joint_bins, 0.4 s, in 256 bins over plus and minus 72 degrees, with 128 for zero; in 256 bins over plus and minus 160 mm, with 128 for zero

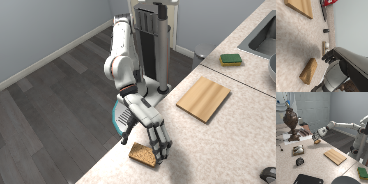R joints -41 -9 96 13 50 -102, 474 430 76, 66 18 -73, -25 97 2, 125, tips 21 -7 176, 30 140 178, 5 140 178, -17 141 173, -40 141 149. Torso joints 184. Camera 624 625 671, -44 -47 -76, -63 77 -12

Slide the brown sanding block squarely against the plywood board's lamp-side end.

128 126 133 131 121 126 234 128 128 128 128 128 128 128 128 128 128 128 128 128 128 128 128
